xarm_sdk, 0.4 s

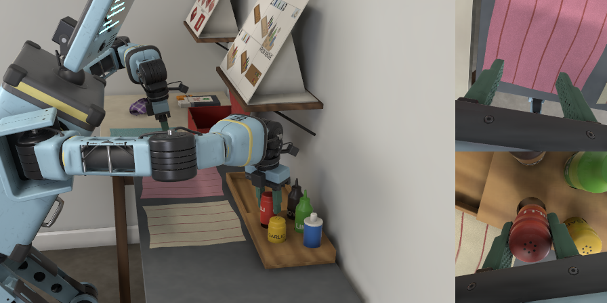R 621 -212 94, 11 9 -99, 60 -80 0, 41. L 392 231 147, 18 1 -98, 0 -100 -1, 66. Base. Camera 259 -1632 798, 16 92 -35, 99 -17 1
right.set_servo_cartesian([621.2, -211.6, 94.5, -179.7, -8.4, 36.7])
right.set_gripper_position(315)
left.set_servo_cartesian([392.4, 231.3, 147.0, -179.6, -10.2, -0.1])
left.set_gripper_position(512)
base.move(0.0, 0.0, 0.0)

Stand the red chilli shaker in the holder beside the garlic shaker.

right.set_servo_cartesian([624.5, -208.1, 87.7, -179.8, -8.4, 36.8])
right.set_gripper_position(242)
left.set_servo_cartesian([392.5, 231.3, 147.3, -179.6, -10.2, -0.1])
base.move(-0.2, 0.0, 0.0)
